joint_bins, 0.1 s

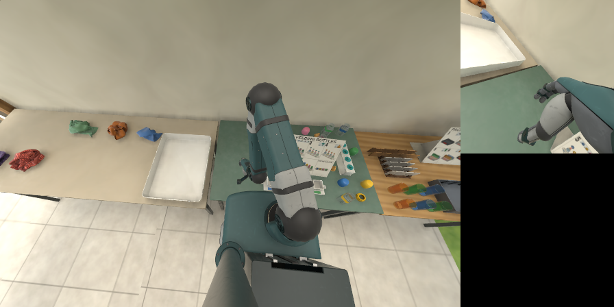R joints -21 62 142 -62 4, 352 128 206, -2 4 -100, 95 30 0, 73, tips 15 2 124, 24 89 126, 6 92 125. Torso joints 965. Base. Camera 5 179 1077, 46 4 -88, 9 -100 0

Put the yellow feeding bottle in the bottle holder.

143 124 123 137 131 152 128 128 128 128 128 128 128 128 128 128 128 128 128
